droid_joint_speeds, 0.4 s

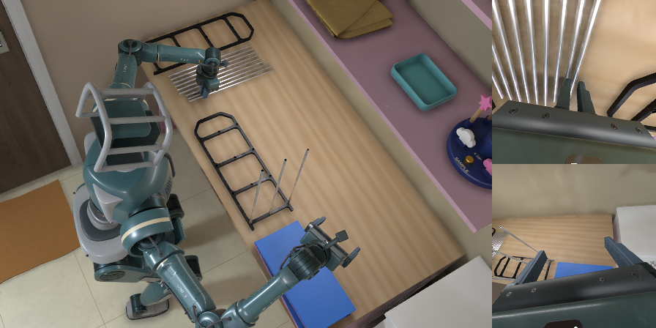R joints 111 75 -69 87 -76 77 -9, 512 -414 446, 74 36 -57, 44 -90 0, 110. L joints 46 71 -53 93 -99 94 27, 398 439 21, -16 -2 -99, 17 -99 -1, 13. Torso joints 309. Base. Camera 8 -785 1728, 23 44 -87, 94 -32 8

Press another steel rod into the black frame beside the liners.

[0.00, 0.01, 0.00, 0.00, 0.01, 0.00, -0.01, 0.00, 0.05, 0.01, 0.03, 0.07, 0.02, 0.08, 0.06, 0.88, 0.000, 0.000, 0.000, 0.000]
